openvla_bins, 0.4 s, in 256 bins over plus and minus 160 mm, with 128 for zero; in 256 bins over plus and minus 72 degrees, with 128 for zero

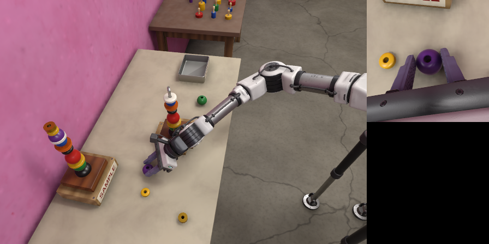R -130 169 954, -70 56 45, -21 -76 62, 42. Base. Camera 1612, -7 -62 -78

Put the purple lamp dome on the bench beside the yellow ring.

129 134 136 128 128 128 78 128 128 128
